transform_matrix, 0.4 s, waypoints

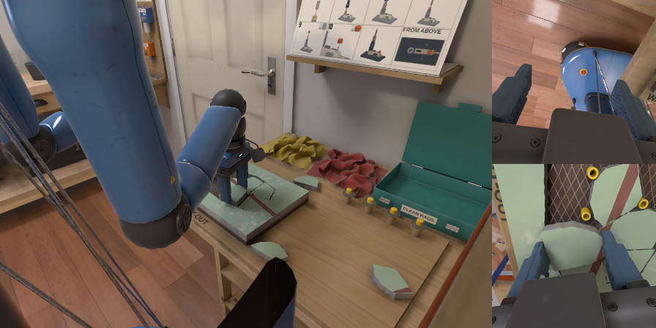R 408 -84 870, 0 0 -100, 100 10 0, 63. L 399 260 912, 0 0 -100, 0 -100 0, 94. Base. Camera -60 -523 1318, 66 56 -50, 63 -78 -4
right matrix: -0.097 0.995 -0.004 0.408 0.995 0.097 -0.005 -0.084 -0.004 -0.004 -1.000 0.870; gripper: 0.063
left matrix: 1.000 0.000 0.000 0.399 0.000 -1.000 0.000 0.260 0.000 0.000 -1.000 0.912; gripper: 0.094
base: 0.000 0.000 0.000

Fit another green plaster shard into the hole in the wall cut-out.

right matrix: -0.094 0.996 0.004 0.410 0.996 0.094 -0.005 -0.087 -0.006 0.004 -1.000 0.867; gripper: 0.053
left matrix: 1.000 0.000 0.000 0.400 0.000 -1.000 0.000 0.260 0.000 0.000 -1.000 0.911
